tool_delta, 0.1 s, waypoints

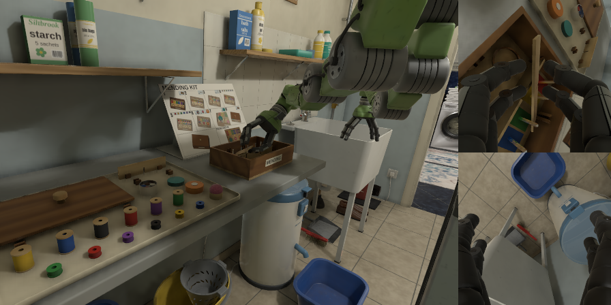R 616 269 1159, 0 100 0, -100 0 -8, 126, tips 18 -74 147, 18 74 147, -18 74 147, -18 -74 147. L 81 243 847, -61 63 -48, -75 -65 10, 19, tips 18 17 147, 18 -18 147, -18 -18 147, -18 18 147. Base. Camera 331, 1 31 95, 100 -5 0

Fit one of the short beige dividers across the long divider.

R499500500500500499500 L500500515500500500501t500500500i500500500m500500500r500500499 B500499500
